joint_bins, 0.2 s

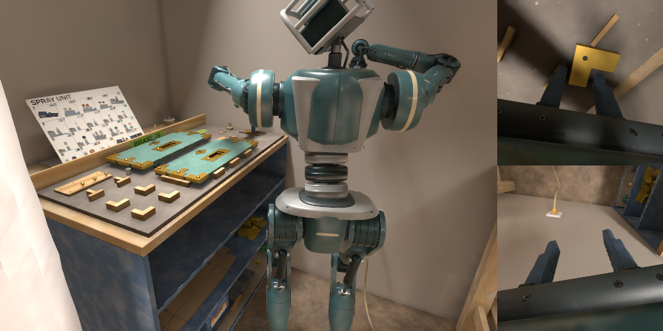R joints 107 41 -80 117 -69 103 -101, 359 -139 228, 0 0 -100, 0 100 0, 60. L joints 99 38 -117 67 -75 74 122, 574 298 36, 0 1 -100, 100 10 0, 37. Torso joints 373. Base. Camera -906 136 461, 91 12 -39, 12 -99 -1

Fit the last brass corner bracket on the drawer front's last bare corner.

128 128 128 128 128 128 128 140 128 128 128 127 129 128 127 39 128 128 128 128
